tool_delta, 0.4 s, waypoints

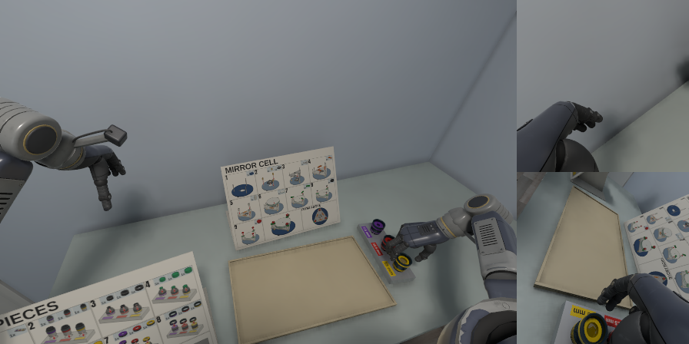R 446 630 370, 0 100 0, -99 0 15, 58, tips 15 11 124, 24 83 126, 6 83 125, -10 41 66, -21 39 59. L -332 352 382, 0 100 0, 24 0 -97, 96, tips 15 12 123, 21 -106 124, 4 -106 125, -13 -107 122, -28 -104 102. Base. Camera 717, 0 63 78, 100 0 0

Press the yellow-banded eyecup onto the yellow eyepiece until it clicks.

R506530436500500500503t500498500i500501500m500501500r500500500l500500500 L500500500500500500500 B500500500
